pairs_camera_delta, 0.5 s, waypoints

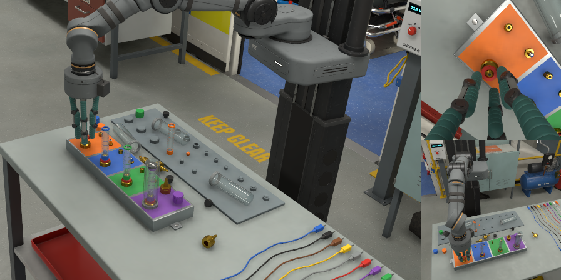R -349 -12 1802, -8 86 51, 79 -25 55, 28. Base. Camera 990, 9 -86 -50

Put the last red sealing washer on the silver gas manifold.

position x=-1 y=+12 z=+7 rotation rx=-0.4 ry=+0.2 rz=+0.8 grip=-4 | base forward=+0 left=+0 turn_left=+0.0
